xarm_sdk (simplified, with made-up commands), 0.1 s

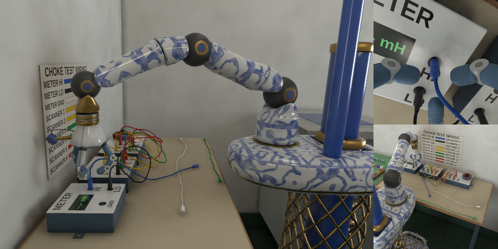R 649 199 896, 0 -2 -100, -7 -100 2, 35, tips 0 -26 133, 22 13 132, -22 13 132. Base. Camera 410 951 1210, -4 -98 -21, -100 3 3
arm.set_servo_cartesian([648.6, 198.6, 896.0, 179.0, -0.3, -4.1])
arm.set_gripper_position(211)
arm.move_thumb(0.0, -26.3, 132.5)
arm.move_index(21.7, 12.5, 132.1)
arm.move_middle(-22.1, 13.0, 132.1)
base.move(0.0, 0.0, 0.0)

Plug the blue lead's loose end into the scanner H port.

arm.set_servo_cartesian([646.5, 198.8, 939.7, 179.0, -0.2, -4.1])
arm.set_gripper_position(223)
arm.move_thumb(0.0, -27.0, 132.7)
arm.move_index(22.6, 13.1, 132.7)
arm.move_middle(-23.4, 14.0, 132.6)
